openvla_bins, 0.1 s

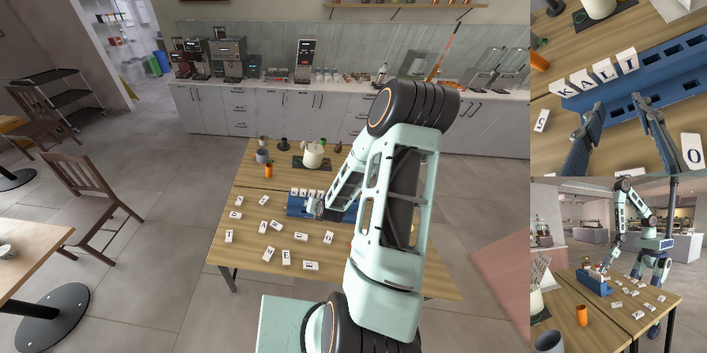R 229 136 843, 7 9 99, 97 23 -9, 47. Base. Camera 822, 0 -70 -71

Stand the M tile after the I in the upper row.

119 137 128 114 127 132 87 128 128 128
